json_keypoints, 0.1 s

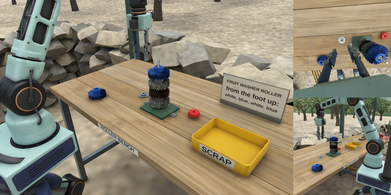R 562 -60 216, 0 0 -100, -1 -100 0, 44. Base. Camera -227 -634 523, 72 51 -48, 55 -83 -5
{"arm": {"points": [561.7, -60.0, 335.9, 562.7, -27.7, 215.9, 561.8, -91.9, 215.8]}, "base": [0.0, 0.0, 0.000]}

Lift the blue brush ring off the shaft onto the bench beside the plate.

{"arm": {"points": [553.1, -79.4, 381.9, 555.6, -42.2, 262.0, 550.2, -116.2, 261.8]}, "base": [-0.1, 0.0, 0.000]}
